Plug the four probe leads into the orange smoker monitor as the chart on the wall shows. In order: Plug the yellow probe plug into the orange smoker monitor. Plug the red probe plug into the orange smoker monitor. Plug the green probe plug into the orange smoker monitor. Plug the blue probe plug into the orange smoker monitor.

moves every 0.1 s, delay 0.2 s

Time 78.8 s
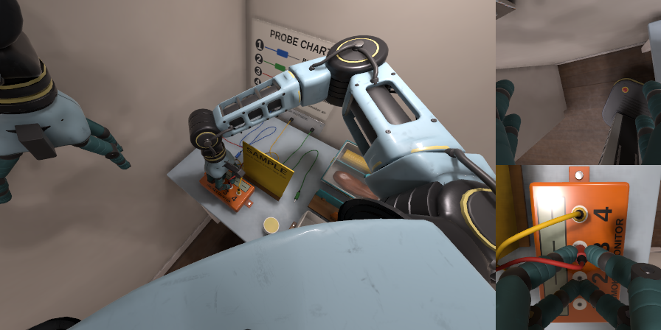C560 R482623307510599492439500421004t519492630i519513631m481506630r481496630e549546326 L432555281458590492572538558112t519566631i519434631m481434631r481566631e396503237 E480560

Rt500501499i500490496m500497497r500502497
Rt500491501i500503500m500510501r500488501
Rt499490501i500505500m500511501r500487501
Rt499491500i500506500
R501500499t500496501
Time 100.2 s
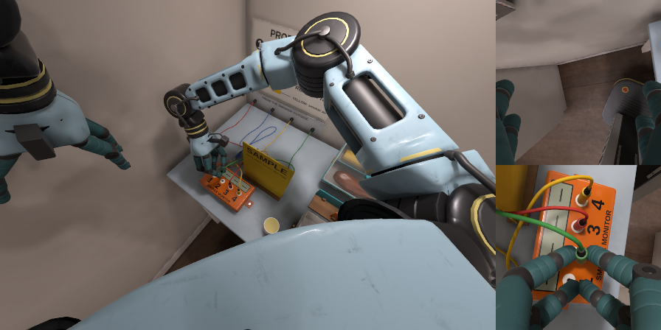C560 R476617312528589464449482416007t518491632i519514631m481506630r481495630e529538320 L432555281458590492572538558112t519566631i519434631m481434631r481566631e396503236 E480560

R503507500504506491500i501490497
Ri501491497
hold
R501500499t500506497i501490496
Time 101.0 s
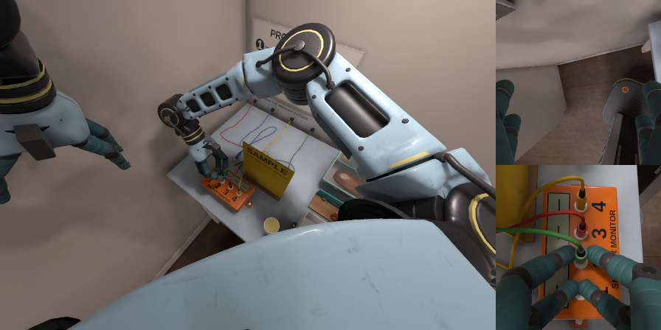C560 R477620312538586465440494420007t518491632i519514631m481506630r481494630e524540318 L432555281458590492572538558112t519566631i519434631m481434631r481566631e396503236 E480560

R500506498505501496500i501491497
R500505498i501491497
R501504498i501491497
R502504499i501491496
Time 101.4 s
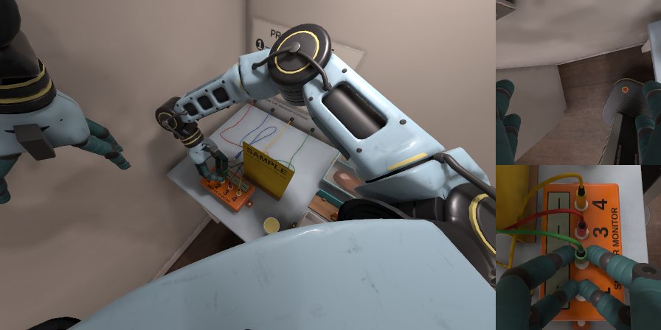C560 R477622311541586469439501421007t518491631i519514631m481506630r481494630e522540317 L432555281458590492572538558112t519566631i519434631m481434631r481566631e396503236 E480560

R502503499t500506498i501490496
R501503499i501490496
Ri501491497
Rt500507497i501490496r500506497
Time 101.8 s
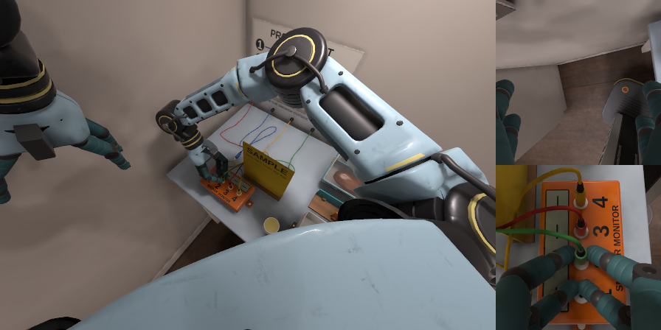C560 R477623311541586469439501421007t518491632i519514631m481506630r481494630e522541317 L432555281458590492572538558112t519566631i519434631m481434631r481566631e396503236 E480560

Rt500508497i501488496m500492497r500508497
Rt500509497i501487495m500491496r500509496
Rt500510496i501485494m500489495r500511495
R501500500501500501500t500512495i501483492m500487493r500513493
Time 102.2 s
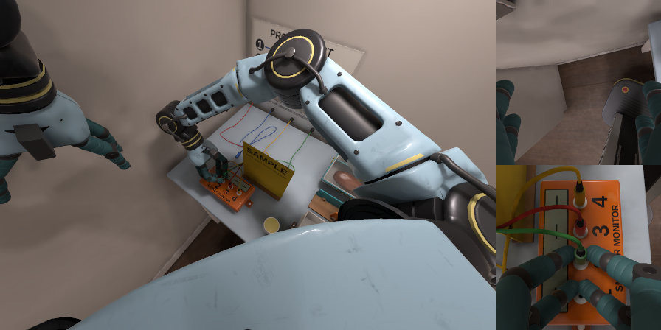C560 R476623311541586469439501421007t519491631i519514631m481506630r481494630e522541317 L432555281458590492572538558112t519566631i519434631m481434631r481566631e396503236 E480560

R501499500505500506500i501482492r500514493
R500497501510500512500i502482492m500487493
R500496501513500517500i502482492
R500495500513500519500i502482492
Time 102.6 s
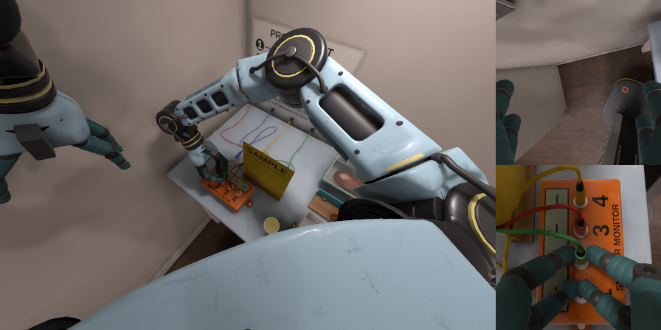C560 R476623311538588472439501421006t519491632i519514631m481506630r481495630e524538318 L432555281458591492572538558112t519566631i519434631m481434631r481566631e396503236 E480560

R501495499513500519500i502482492
R501495499512500518500i502482492e524472500
R501496499508500513500t499509497i502487495m500492496r500509496e516480499
Rt499506498i502491497m500496498r500505498e508490499
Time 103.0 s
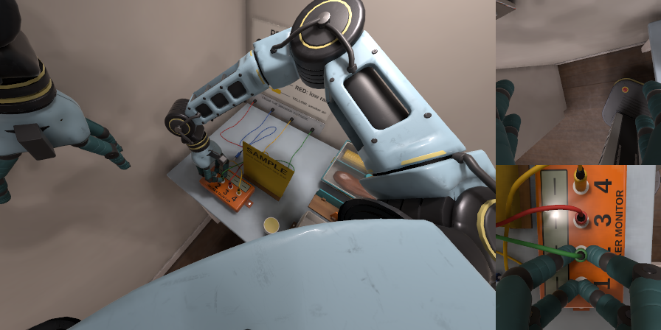C560 R476622312518598487439501421006t519491632i519513631m481506630r481495630e533529319 L432555281458590492572538558112t519566631i519434631m481434631r481566631e396503236 E480560

R501499499501500502500i502491497
Rt500507497i500492497m500495498
hold
Rt500508496i500489496m500493497r500507497
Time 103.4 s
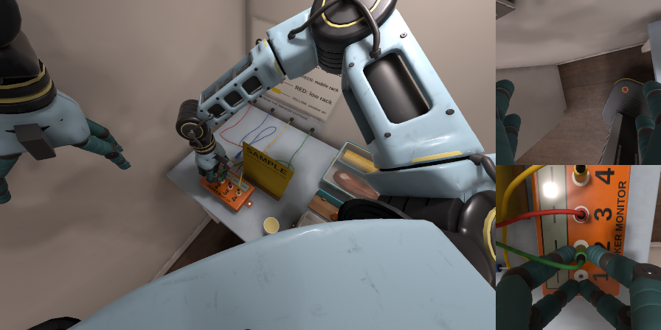C560 R476621312509599492439500421007t518491632i519514631m481507630r481494630e535526319 L432555281458590492572538558112t519566631i519434631m481434631r481566631e396503236 E480560

Rt500511495i500484494m500488494r500512494
R500500499t500512494i500482493m500486493r500513493
R500502499r500513493
R500505499
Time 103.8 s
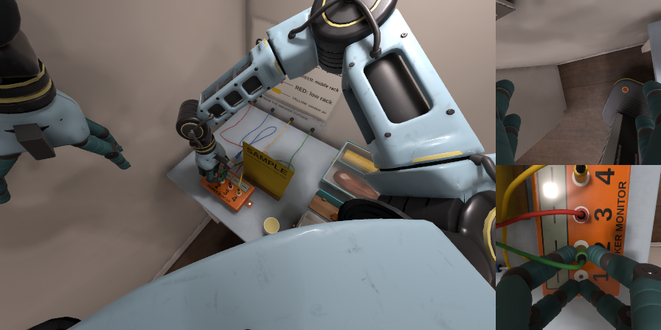C560 R476621312510599492439500421006t518492631i519514631m481506630r481495630e535526319 L432555281458590492572538558112t519566631i519434631m481434631r481566631e396503236 E480560

R501508499
R501511500t500513494i500479490m500483491r500516491
R501513500t500516493i500475488m500480489r500519489
R500514500t500517491i500472485m500477486r500522486
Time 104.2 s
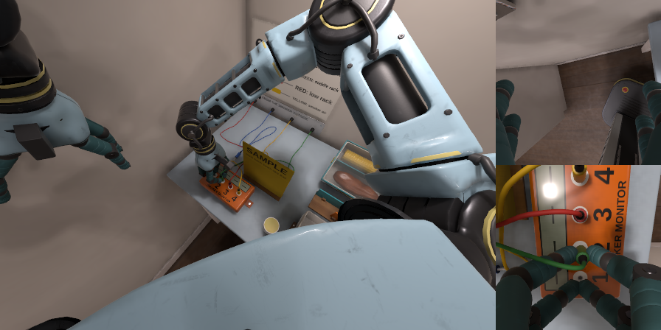C560 R476623312510599492439500421006t518493631i519514631m481506630r481495630e534527319 L432555281458590492572538558112t519566631i519434631m481434631r481566631e396503237 E480560

Rt500519490i500470483m500475484r500525484
Rt500521488i500467481m500472482r500528481
Rt500522487i500466480m500471480r500529480
hold
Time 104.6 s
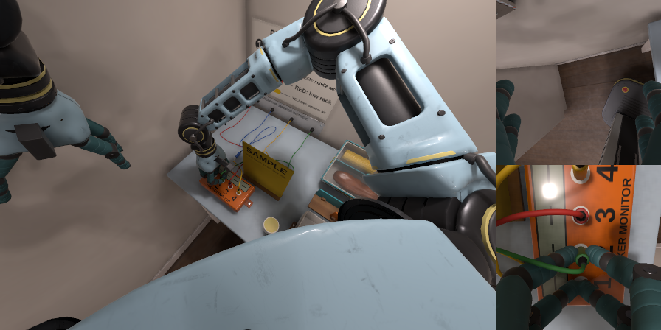C560 R475625312510599492439500421004t519493630i519514631m481505630r481495630e533528319 L432555281458590492572538558112t519566631i519434631m481434631r481566631e396503237 E480560

hold
R500503500
R500500500
R500498500
R500497499
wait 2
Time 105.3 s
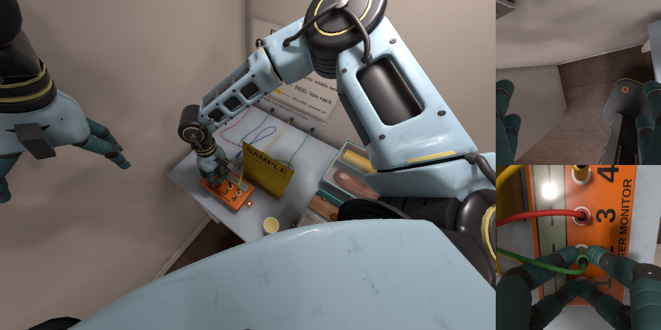C560 R476625312510599492439500421004t519494630i519514631m481505630r481495630e534528319 L432555281458590492572538558112t519566631i519434631m481434631r481566631e396503237 E480560

Rt500521488m500472480
Rt500514492i500474486m500480487r500520487
Rt500500498i500490495m500498497r500502497
Rt500490501i500502500m500511501r500489501
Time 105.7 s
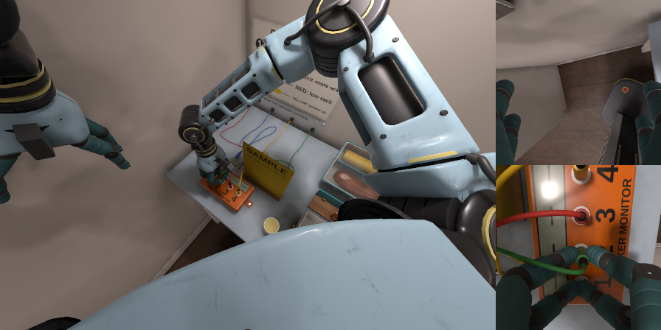C560 R476625312509599492439500421004t518493630i519514631m481505630r481495630e534527319 L432555281458590492572538558112t519566631i519434631m481434631r481566631e396503236 E480560

Rt500490501i500504500m500512501r500488501
Rt500491501i500505501m500510502r500490502
R501500500t500496500
Rt500499500i500501500
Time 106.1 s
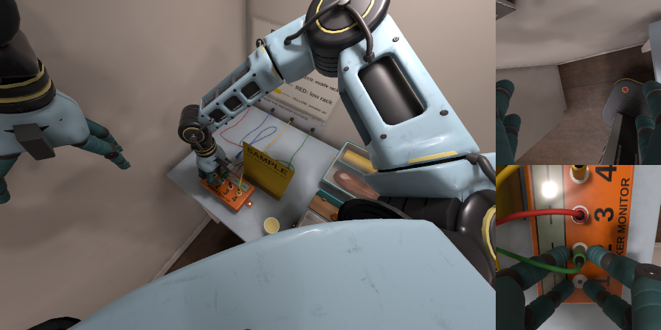C560 R476624312509599492439500421018t518483631i519517631m481515630r481485631e534527319 L432555281458590492572538558112t519566631i519434631m481434631r481566631e396503236 E480560

Rt500501500
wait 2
R498487501500497502500
R496473503500493505500
R493457507500488509500
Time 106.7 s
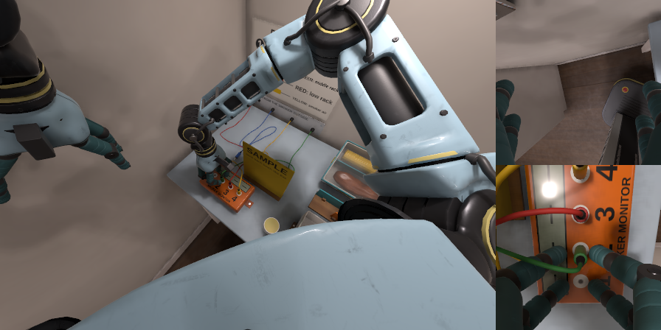C560 R475624312509599492439500421019t518482631i519517631m481517631r481483631e534527319 L432555281458590492572538558112t519566631i519434631m481434631r481566631e396503236 E480560

R492450509499484512500
R493448511499482513500
R495452513498481514500
R498459515499481514500
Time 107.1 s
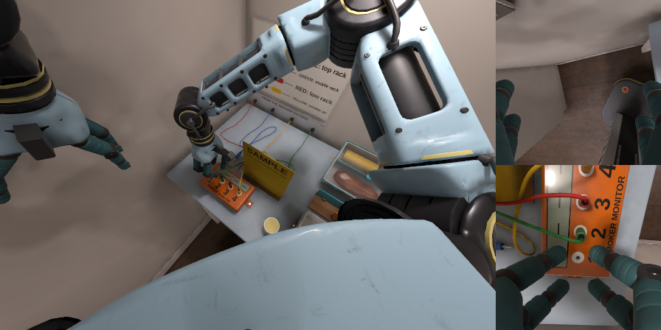C560 R473610315500600493451493413019t518482631i519517631m481517631r481483631e543522319 L432555281458591492572538558112t519566631i519434631m481434631r481566631e396503236 E480560

R501467516499481515500
R504475517499481515500
R507481518499481515500
R509488519499481514500
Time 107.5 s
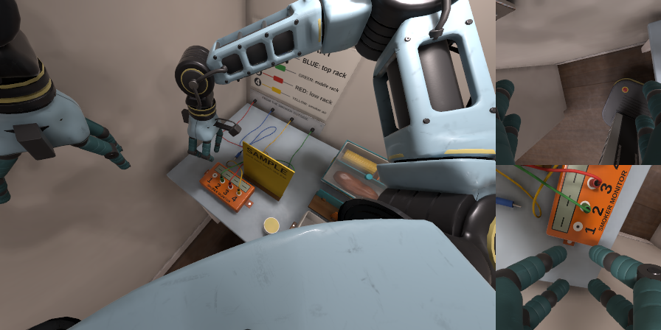C560 R471596320485598490474486404019t518482631i519517631m481517631r481483631e555522320 L432555281458591492572538558112t519566631i519434631m481434631r481566631e396503236 E480560

R512493519499481514500
R514499520499481514500
R516504520499480515500
R518511520499480515500
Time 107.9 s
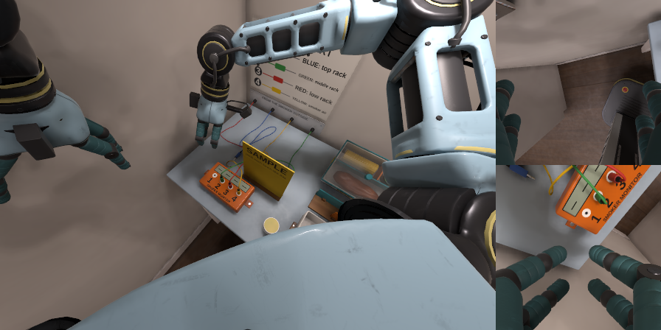C560 R474592326471594483500482402019t518482631i519517631m481517631r481483631e565528321 L432555281458591492572538558112t519566631i519434631m481434631r481566631e396503236 E480560

R519515520499481515500
R520520519499481514500
R521524518499481514500
R521530515499480514500
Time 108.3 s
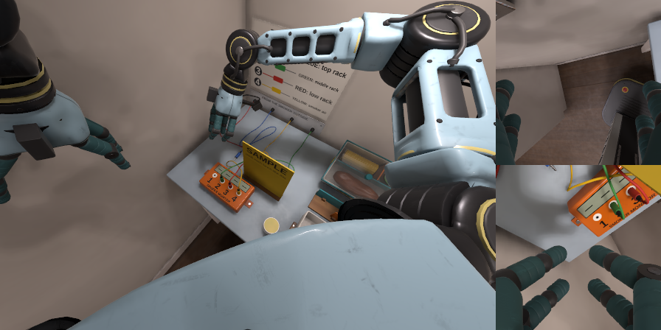C560 R480596333460588474526483405019t518482631i519517631m481517631r481483631e574538321 L432555281458590492572538558112t519566631i519434631m481434631r481566631e396503236 E480560

R519534513499480514500
R517538509499480514500
R514541506500481514500
R511542502500482513500
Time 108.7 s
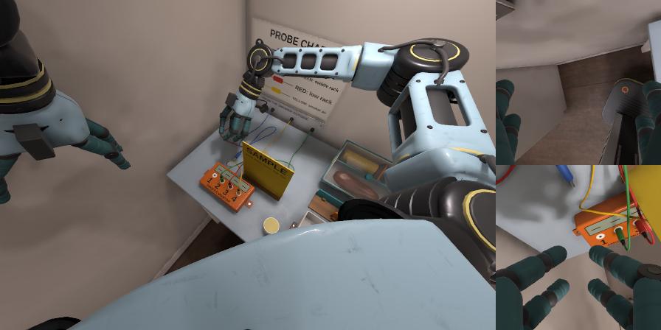C560 R486606339453580462550488414019t518482631i519517631m481517631r481483631e577549321 L432555281458590492572538558112t519566631i519434631m481434631r481566631e396503236 E480560

R507541500500484512500
R504535499500487509500
R503527499500491507500
R502516498500495504500
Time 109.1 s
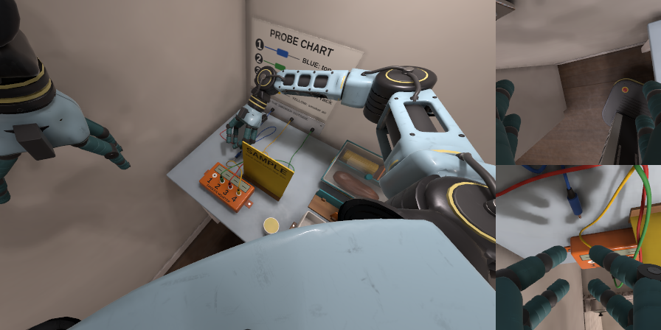C560 R490620340451572451569497427019t518482631i519517631m481517631r481483631e574560321 L432555281458590492572538558112t519566631i519434631m481434631r481566631e396503236 E480560

hold
hold
R500500499
hold
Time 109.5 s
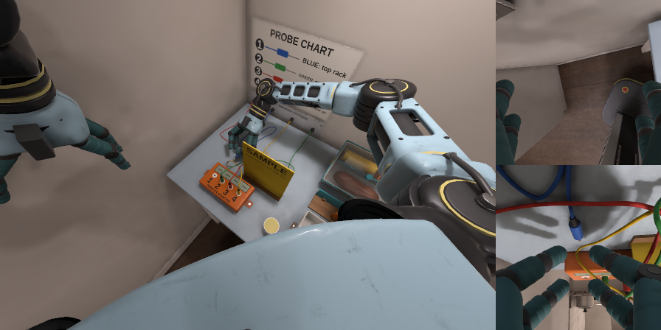C560 R491626340451569447573500432019t518482631i519517631m481517631r481483631e573562321 L432555281458590492572538558112t519566631i519434631m481434631r481566631e396503236 E480560

hold
R499502499500496500500
R499504499500493500500
R499510500500491500500
R499514500501491500500e480505503
